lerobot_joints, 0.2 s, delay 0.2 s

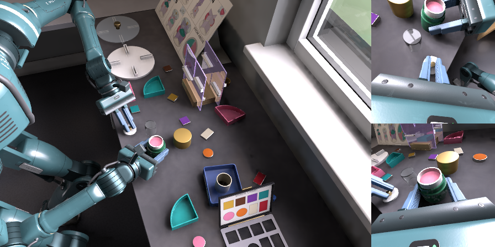R joints 6 2 -27 107 -140 51 -36, 458 68 770, 50 79 -36, 84 -54 0, 57. L joints 53 70 -84 137 -141 40 31, 366 142 774, 45 -51 -73, -75 -66 0, 12. Torso joints 288. Base. Camera 510 -493 1631, 4 61 -79, 100 1 5
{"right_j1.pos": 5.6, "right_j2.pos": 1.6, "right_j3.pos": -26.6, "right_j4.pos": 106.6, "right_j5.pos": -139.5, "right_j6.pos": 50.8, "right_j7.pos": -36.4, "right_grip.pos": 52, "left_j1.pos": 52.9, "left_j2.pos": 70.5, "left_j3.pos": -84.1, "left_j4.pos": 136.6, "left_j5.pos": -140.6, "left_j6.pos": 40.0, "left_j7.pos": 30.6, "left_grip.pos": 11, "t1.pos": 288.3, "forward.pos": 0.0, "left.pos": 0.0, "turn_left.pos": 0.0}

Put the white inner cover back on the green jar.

{"right_j1.pos": 5.6, "right_j2.pos": 1.6, "right_j3.pos": -26.6, "right_j4.pos": 106.7, "right_j5.pos": -139.6, "right_j6.pos": 50.9, "right_j7.pos": -36.3, "right_grip.pos": 44, "left_j1.pos": 57.9, "left_j2.pos": 71.7, "left_j3.pos": -81.2, "left_j4.pos": 139.9, "left_j5.pos": -132.2, "left_j6.pos": 44.6, "left_j7.pos": 28.8, "left_grip.pos": 0, "t1.pos": 288.1, "forward.pos": -0.2, "left.pos": 0.1, "turn_left.pos": 0.0}
